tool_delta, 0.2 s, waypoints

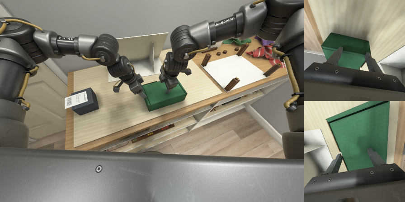R 73 467 409, -10 96 27, 32 29 -90, 77. L -54 482 375, 36 92 13, -34 0 94, 69. Base. Head 2 57. Camera 579, 0 84 54, 100 0 0

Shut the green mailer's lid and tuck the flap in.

R501502511477500499501 L503502506500502499501 B500500500 E499500
